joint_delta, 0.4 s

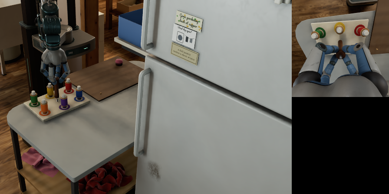R joints 55 -26 27 82 0 71 -70, 537 -344 140, 0 0 -100, 76 65 0, 22, tips 0 -20 156, 21 0 157, 0 22 157, -21 0 157. Torso joints 530. Camera 1808 -1103 988, -57 62 -54, 70 71 7

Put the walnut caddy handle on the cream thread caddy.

R501497508515499476502485t500515492i475500485m500475485r525500486
